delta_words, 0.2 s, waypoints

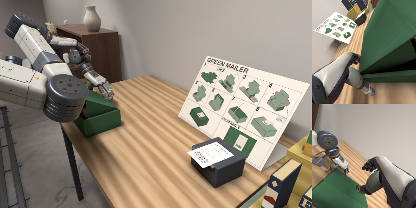R -316 231 832, 24 95 22, 70 -32 64, 55, tips 15 10 124, 21 78 125, 4 83 125, -13 87 122, -27 84 109. L -283 445 962, 7 100 -5, -86 9 51, 96, tips 15 11 123, 21 -104 125, 4 -104 125, -13 -104 122, -28 -103 103. Base. Camera 1293, 0 44 90, 100 0 0

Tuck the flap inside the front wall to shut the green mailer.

R left 14 down 2 near 9 tipaway 1 tipright 1 close 8t500504500i500495500m500495500r500495500l500494500 L right 0t500500500i501500500m499501501r500501500l500500501 B500500500
